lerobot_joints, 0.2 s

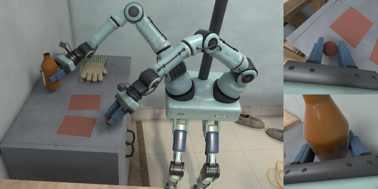R joints -29 -37 -101 103 99 30 32, 63 -759 993, 71 -66 -24, -68 -73 0, 73. L joints -79 64 -32 68 34 18 154, 300 -443 959, 38 -67 -64, -87 -50 0, 35. Torso joints 278. Camera 1132 -310 1698, -81 -1 -59, -4 100 4
{"right_j1.pos": -28.5, "right_j2.pos": -37.2, "right_j3.pos": -101.0, "right_j4.pos": 102.9, "right_j5.pos": 98.5, "right_j6.pos": 30.1, "right_j7.pos": 32.0, "right_grip.pos": 77, "left_j1.pos": -79.1, "left_j2.pos": 64.0, "left_j3.pos": -32.4, "left_j4.pos": 68.4, "left_j5.pos": 34.1, "left_j6.pos": 17.6, "left_j7.pos": 154.3, "left_grip.pos": 37, "t1.pos": 278.4}

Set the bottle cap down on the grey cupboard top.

{"right_j1.pos": -32.4, "right_j2.pos": -40.0, "right_j3.pos": -103.8, "right_j4.pos": 102.3, "right_j5.pos": 102.0, "right_j6.pos": 29.5, "right_j7.pos": 26.1, "right_grip.pos": 70, "left_j1.pos": -77.5, "left_j2.pos": 66.6, "left_j3.pos": -30.2, "left_j4.pos": 68.6, "left_j5.pos": 34.7, "left_j6.pos": 14.0, "left_j7.pos": 153.4, "left_grip.pos": 26, "t1.pos": 278.8}
